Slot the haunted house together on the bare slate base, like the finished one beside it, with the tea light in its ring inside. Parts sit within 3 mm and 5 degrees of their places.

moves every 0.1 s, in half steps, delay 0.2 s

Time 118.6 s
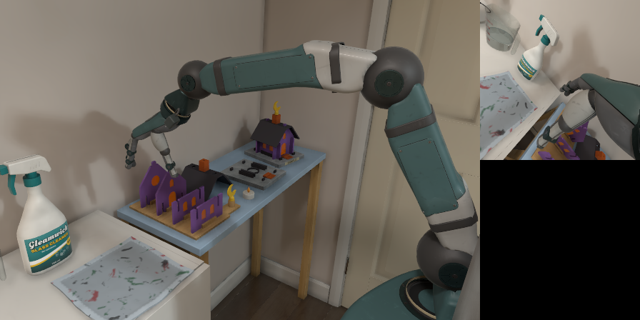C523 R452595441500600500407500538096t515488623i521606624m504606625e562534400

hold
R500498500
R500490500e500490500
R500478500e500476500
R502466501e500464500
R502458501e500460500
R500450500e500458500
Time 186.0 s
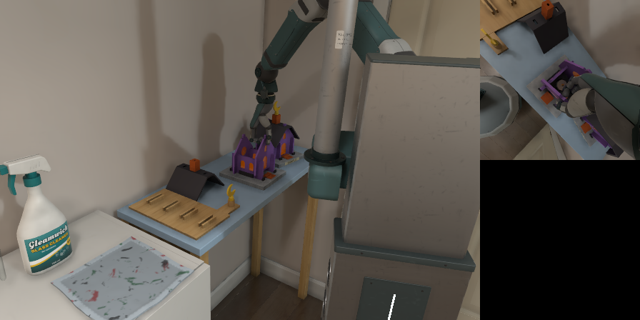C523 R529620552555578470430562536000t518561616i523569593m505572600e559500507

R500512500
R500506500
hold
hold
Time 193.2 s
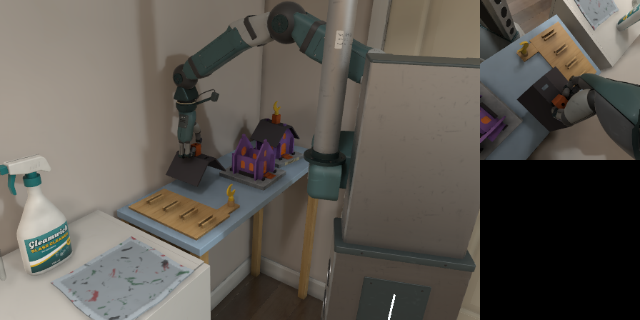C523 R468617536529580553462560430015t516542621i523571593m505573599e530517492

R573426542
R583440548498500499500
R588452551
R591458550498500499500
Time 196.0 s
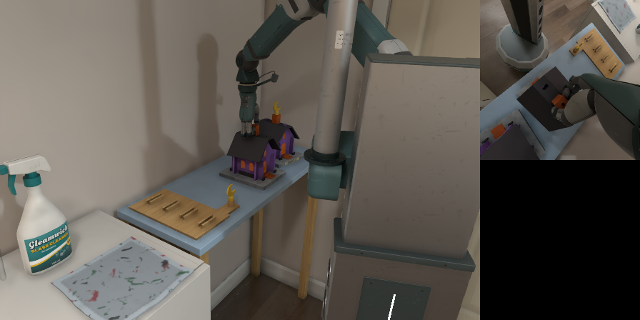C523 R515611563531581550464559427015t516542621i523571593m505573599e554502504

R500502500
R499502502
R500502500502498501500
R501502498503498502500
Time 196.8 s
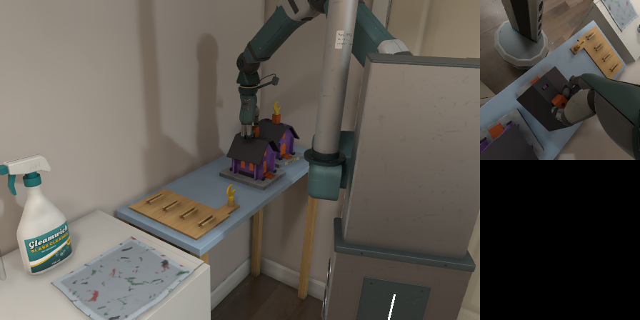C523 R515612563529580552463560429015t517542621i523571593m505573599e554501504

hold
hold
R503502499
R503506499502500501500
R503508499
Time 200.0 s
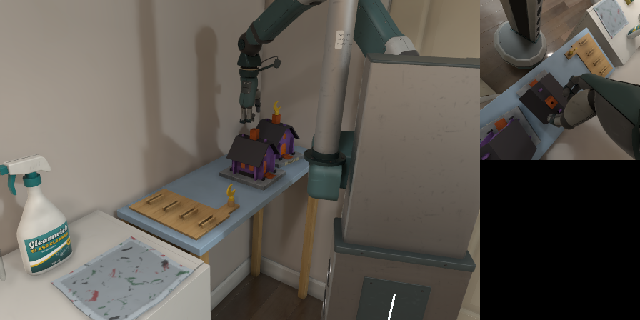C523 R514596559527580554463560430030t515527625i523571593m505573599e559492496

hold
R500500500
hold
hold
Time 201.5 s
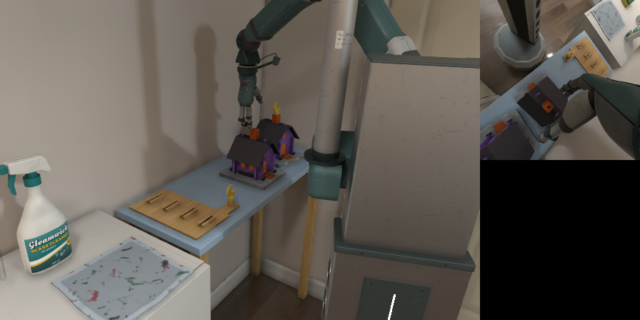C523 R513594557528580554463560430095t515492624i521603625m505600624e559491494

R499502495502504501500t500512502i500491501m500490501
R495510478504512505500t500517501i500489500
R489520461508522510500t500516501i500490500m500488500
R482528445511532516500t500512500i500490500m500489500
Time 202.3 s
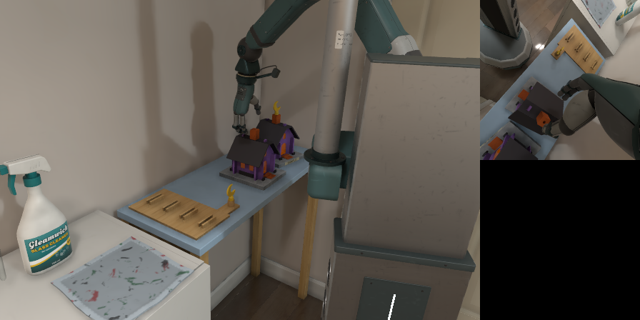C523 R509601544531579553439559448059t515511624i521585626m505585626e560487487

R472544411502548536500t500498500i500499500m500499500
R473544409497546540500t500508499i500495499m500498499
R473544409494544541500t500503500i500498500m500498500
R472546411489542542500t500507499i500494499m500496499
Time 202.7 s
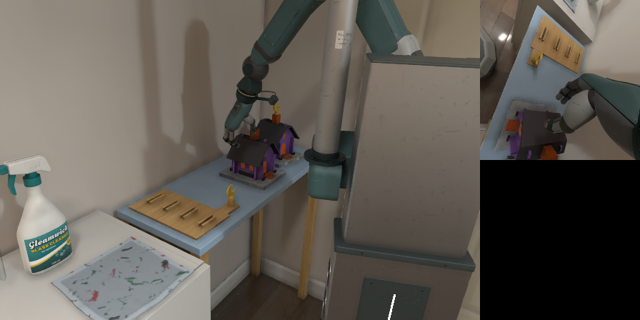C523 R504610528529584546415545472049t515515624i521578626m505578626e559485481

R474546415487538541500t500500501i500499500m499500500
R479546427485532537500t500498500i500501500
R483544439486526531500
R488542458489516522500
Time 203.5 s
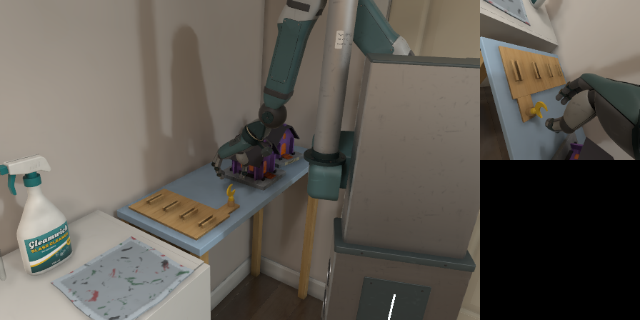C523 R496628501503597525401501511044t515517624i521576625m504577625e546491478

R498502499
R498510499
R500518500
R500526500
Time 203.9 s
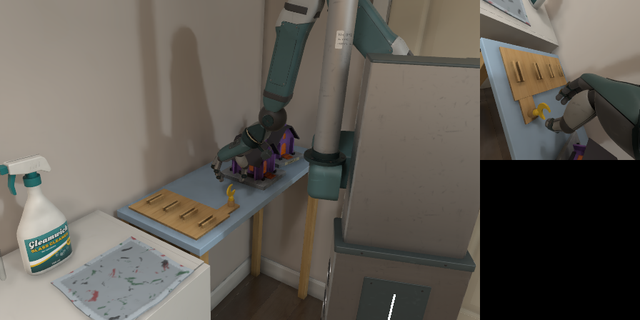C523 R496629501503597524401500511044t515517624i521576625m504577625e545492478

R500530500
R500532500
R500530500
R500528500
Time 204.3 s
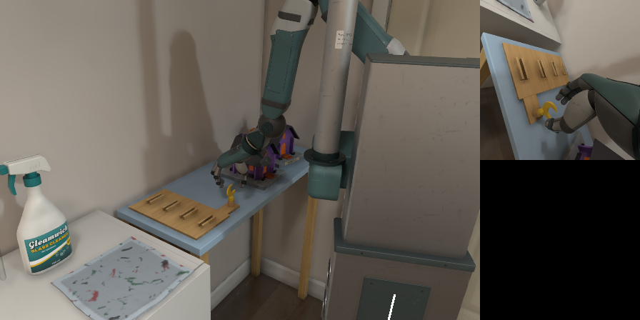C523 R496635501503597524401500511045t515517624i521576625m504577625e540497480

R500522500
R500516500
R500512500
R500506500
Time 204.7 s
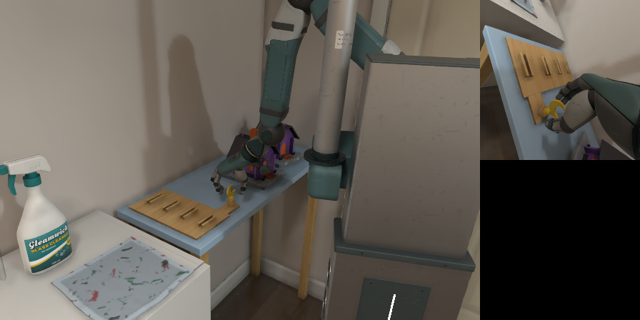C523 R495640501503597524401500511045t515517624i521576625m504577625e537501482

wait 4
R502500501
hold
hold
hold
Rt500505500i500495500m500495500
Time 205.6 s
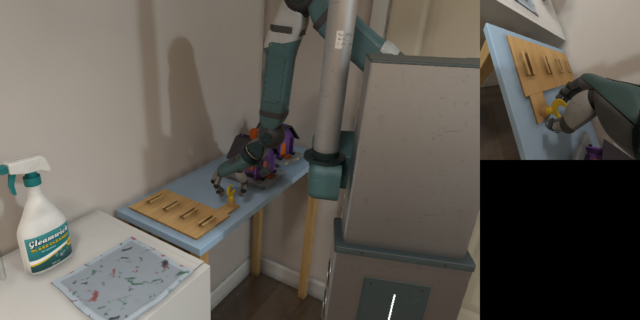C523 R496641501503597524401500511045t515517624i521576625m504577625e536502482

hold
hold
Rt500504500i500496500m500495500
Rt500503500i500496500m500496500
Rt500503500i500496500m500496500
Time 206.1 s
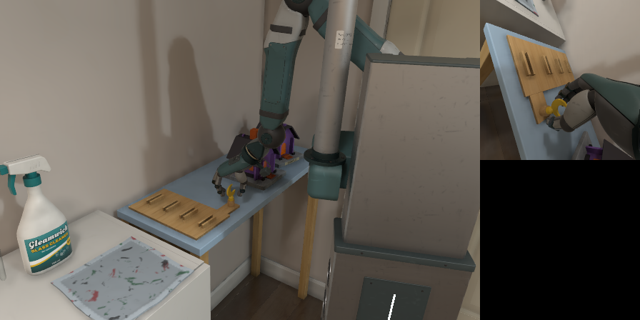C523 R496641501503597524401500511035t515521624i521571625m504572625e536502482

Rt500504500i500496500m500496500
Ri500496500m500496500
Rt500504500i500496500m500496500
Rt500504500i500495500m500495500
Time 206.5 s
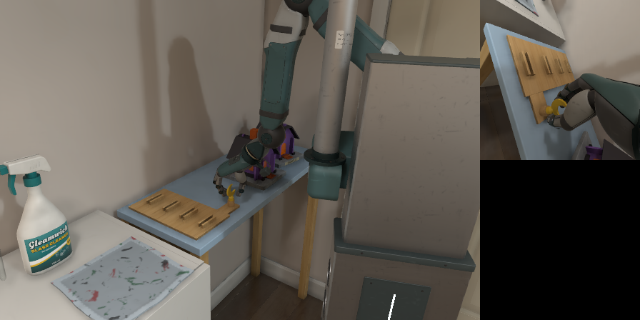C523 R496641501503597524401500511027t515525624i521566625m504567625e536502482

Rt500504500i500495500m500496500
Rt500504500i500495500m500495500
Rt500504500i500495500m500495500
Rt500504500i500496500m500495500
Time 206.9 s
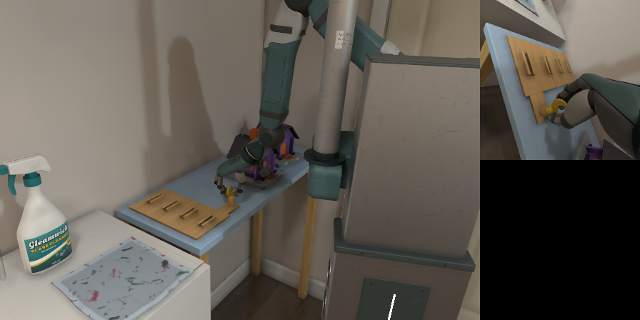C523 R496641501503597524401500511016t516530624i521560625m504561625e536502482

Rt499504500i500497500
Rt499504500
Rt500504500
Rt500503499i500497499m500498500
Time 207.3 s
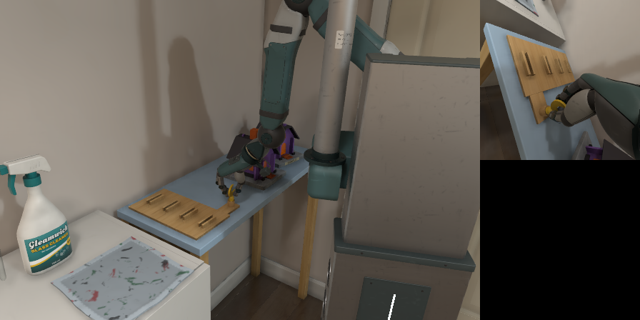C523 R496641501503597524401500511007t515534624i521556625m504556625e536502482

Rt500502500i500499500m501500500
Rt500503499i500497499m500499499
Rt501507498i500496499m500498499
Rt501508497i500495498
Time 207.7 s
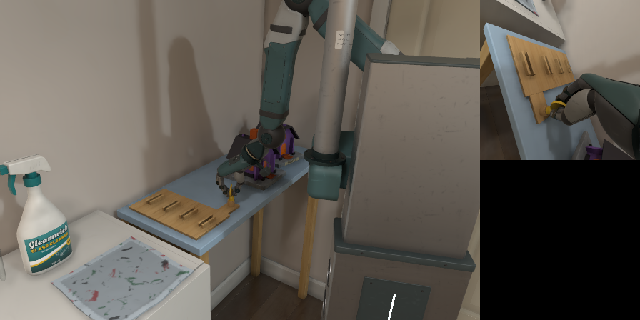C523 R496641501503597524401500511004t515537624i521555625m504556625e536502482

Rt501507498
Rt500506498
Rt500505499
hold
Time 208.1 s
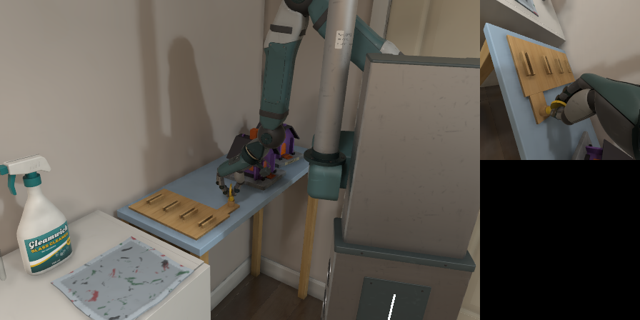C523 R496641501503597524401500511002t515538624i521554625m504555625e536502482

hold
R500488500i499497499
R502474501t501504498i499498499
R503460507500502500500t501503499
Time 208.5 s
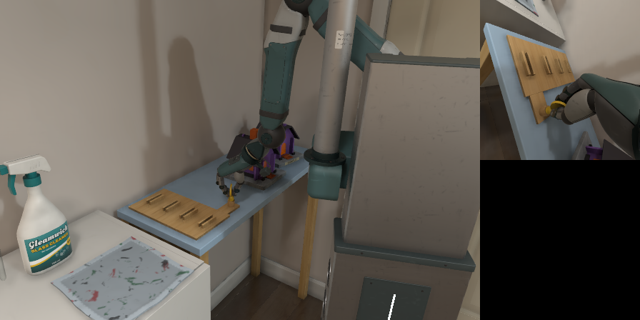C523 R496641501503597524401500511002t515538624i521554625m504555625e536502482

R505454515500504500500t500502499
R508448533502508501500t500504499
R516446551502512501500t500506498i500496499
R523444567500516500500
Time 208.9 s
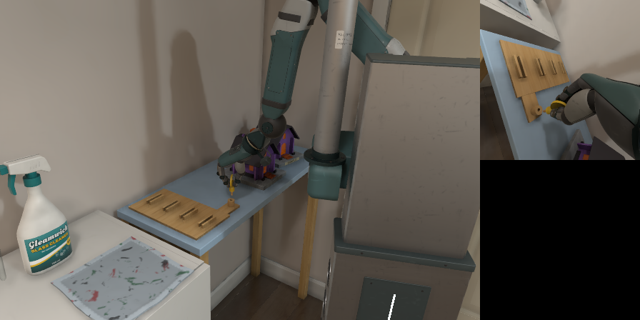C523 R496633503503597525401500513002t515537624i521554625m504555625e542496481

R525442578500520500500
R527440586502522501500
R529440592502522501500
R529442595502522501500t501505499
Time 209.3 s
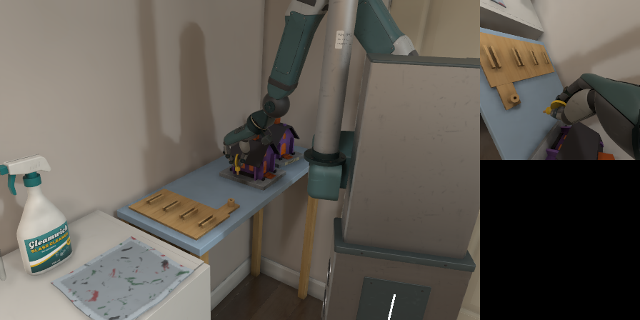C523 R501619519506597524404499527002t515538624i521554625m504555625e556487482

R529442595502522501500
R529444592502522501500
R530444590501520503500t500504499i500497499
R528450585501520503500t500503499i500498499
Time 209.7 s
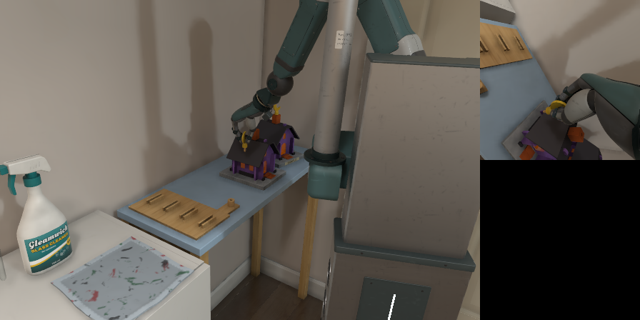C523 R506609536508597524409498540002t515538624i521554625m504555625e563483483

R527456579501518503500
R523464570501516503500t500502500m500499500
R521474559502512501500i500498500
R516492543500508500500t500503499
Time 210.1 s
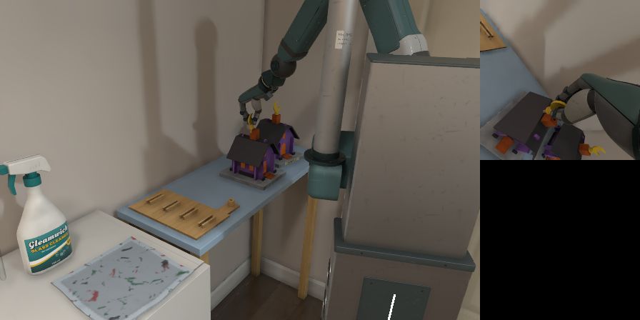C523 R512598554510597523416496554002t515537624i521554625m504555625e571481485

R511508528500506500500
R505510515t500502499
hold
Rt500501500i500499500
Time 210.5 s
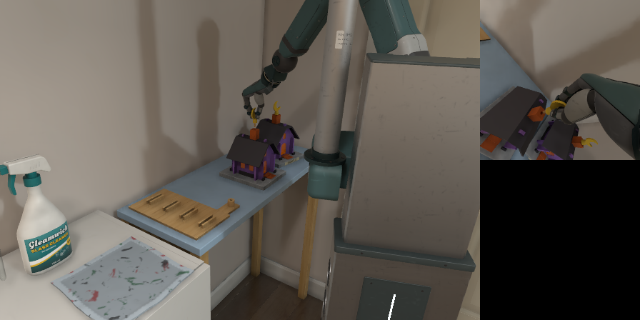C523 R514598560511597522418496558002t515537624i521555626m504555625e571482487

hold
hold
R500504500503500502500
R501508498504502505500t500501500
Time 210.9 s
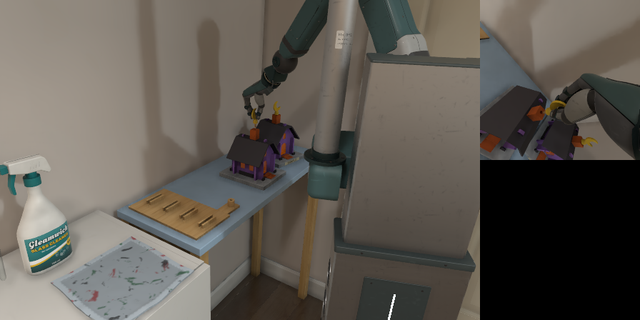C523 R514598560511597522418496558003t515537624i521555626m504555625e571482488

R501510498
R500510500
R500510500
R500508500
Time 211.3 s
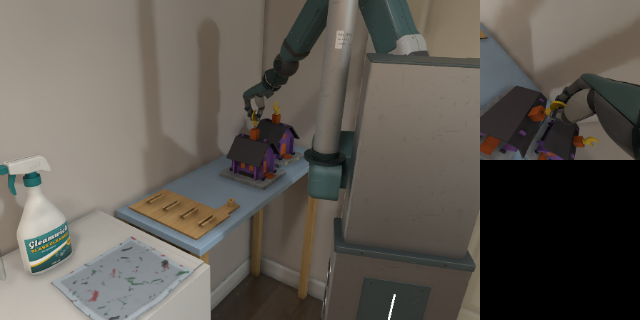C523 R514600560509597524419493558003t515536625i521554626m504555625e570483488

hold
hold
R500500500
R500496500m501500500
R498494499498498496500
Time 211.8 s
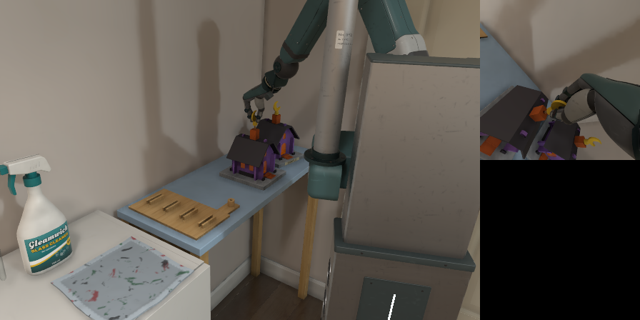C523 R514601560509597524419493558003t515536625i521554626m504554625e569483489

R497494498495496492500
R498498499
R500504500
R500508500
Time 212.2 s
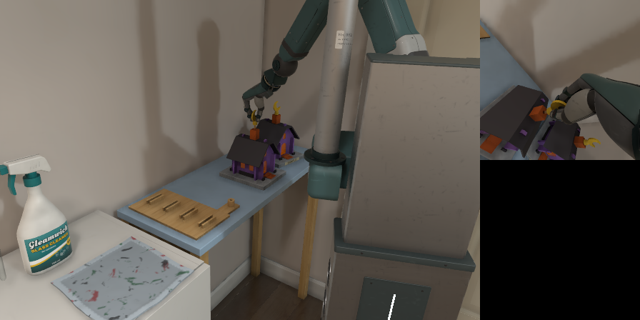C523 R514600560511597522418496557004t515536625i521554626m505555625e570483489

R500508500
R501506498
hold
hold
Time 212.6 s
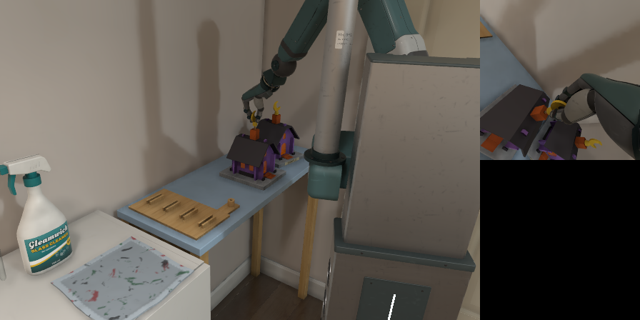C523 R514601560511597522418497557004t515536625i521554626m505555625e569484489

R500500500
hold
R499504502497500498500
R499508502495500497500
R499512502
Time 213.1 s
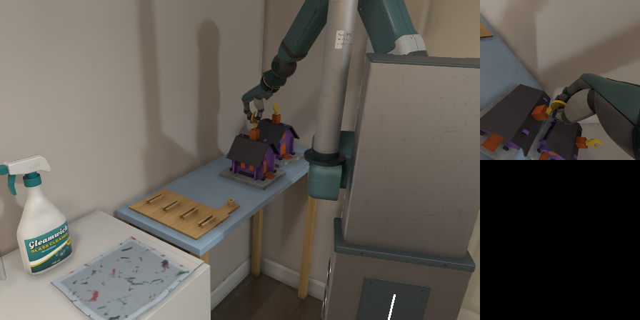C523 R514601560512597522418497557004t515536625i521554626m505555625e569484489

R499510502498500499500
R500508500
R500506500
hold
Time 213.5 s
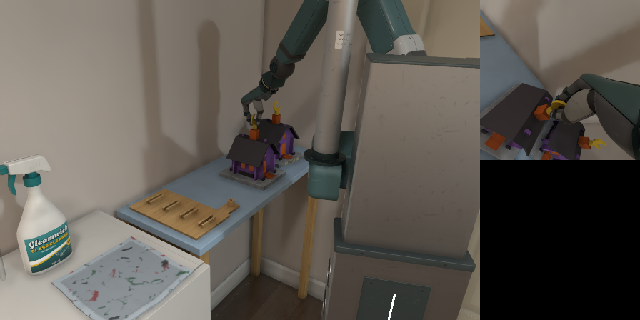C523 R513604560513597519418500557004t515536625i521554626m505555625e568485491

R500502500
Rt501502499m499500500
hold
Rt501501500
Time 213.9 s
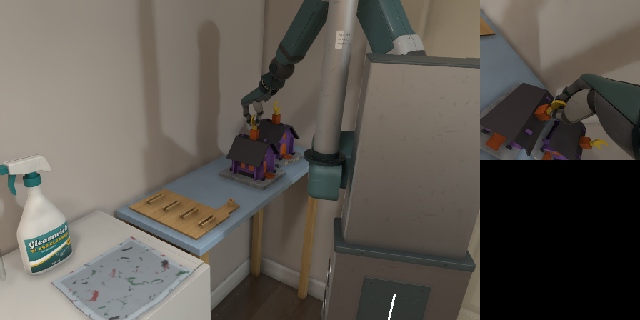C523 R513604560513597519418500557004t515536625i521554626m505555625e567485491

Rt500501500i500499500m501500500
Rt500499500i500501500m501501500
Rt500497500i500504500m501503500
Rt500494500i500506500m500506500
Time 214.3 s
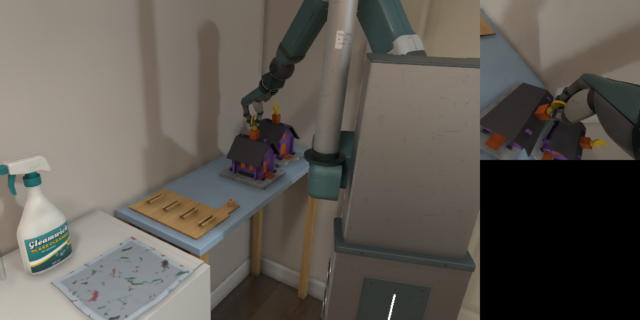C523 R513604560513597519418500557004t515536625i521555626m505555625e567485491

Rt500490500i500512500m500510500
Rt500493500
Ri500506500
hold
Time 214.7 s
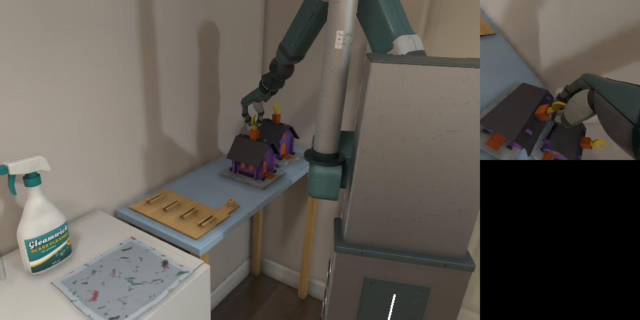C523 R513605560513597519418500557022t515528625i521565626m505564625e567485491

Rt501500500m499501500
hold
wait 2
R503484499t500489500i500511500m500511500
R503466499t500477500i500523500m500518501
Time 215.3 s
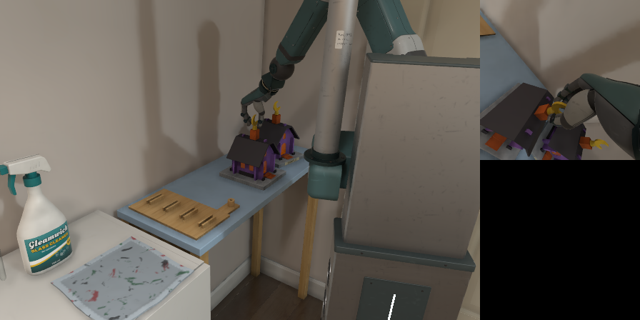C523 R513605560513597519418500557025t515527625i521566626m504566625e567485491

R501444498t500467500i500533500m500533500
R501430498t500473499i500527499m500529500
R508416491t500480497m500523499
R517410480t500491498i500507498
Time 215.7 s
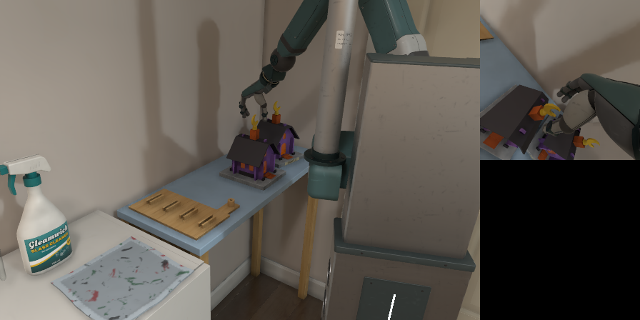C523 R514594560513597519418500557085t515497625i521599626m504596626e572481486

R529426464
R538452453
R536472456
R528482465
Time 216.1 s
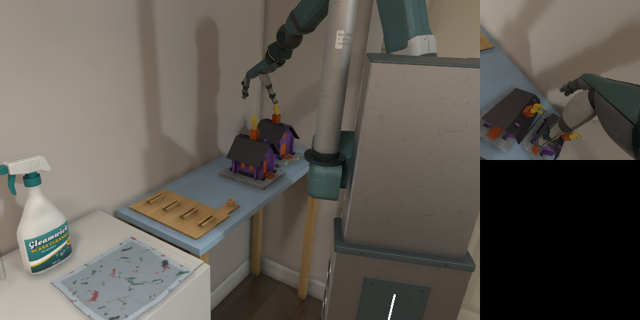C523 R518580554513597520418500557096t515488623i521605625m504607625e579476477

R517492480
hold
hold
hold
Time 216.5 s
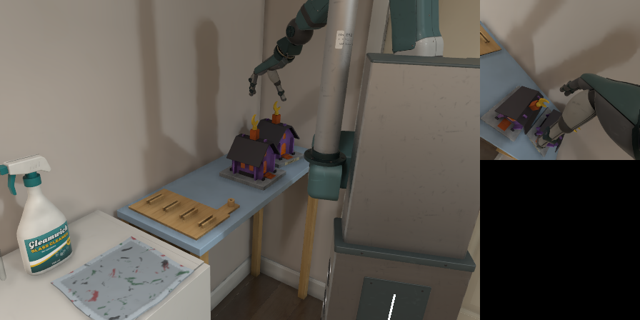C523 R523577548513597519418500557096t515488623i521605624m504607625e586473468

hold
hold
hold
hold
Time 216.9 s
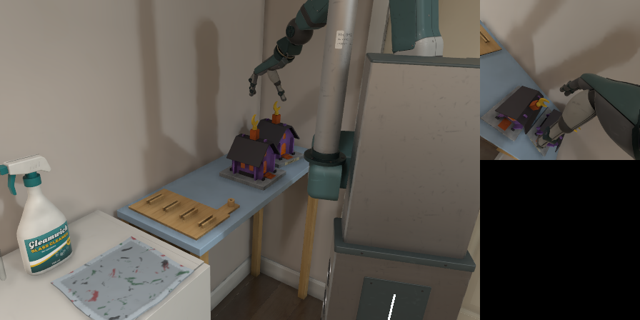C523 R523577548513597519418500557096t515488623i521605624m504607625e586473468

hold
hold
hold
hold
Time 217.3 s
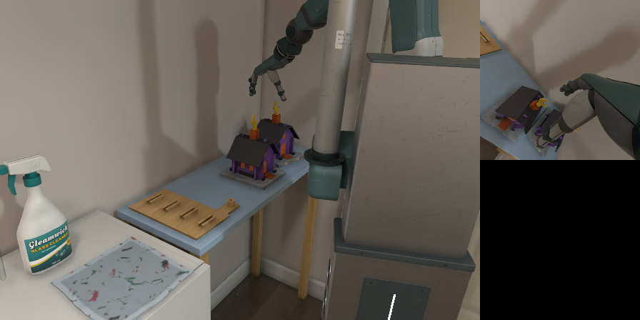C523 R523577548513597519418500557096t515488623i521605624m504607625e586473468

done
